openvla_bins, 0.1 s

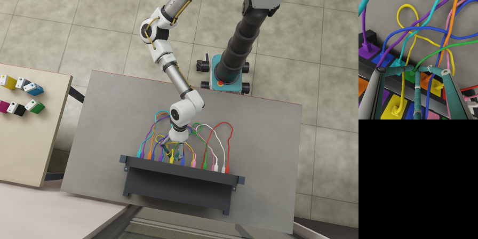R -19 179 1124, -10 73 68, 99 16 -3, 9, tips 0 -21 197, 8 3 200, -4 0 196. Base. Camera 1218, 0 -20 -98

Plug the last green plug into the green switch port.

128 128 128 128 128 128 30 128 125 129 128 128 128 127 133 130 128 128 128
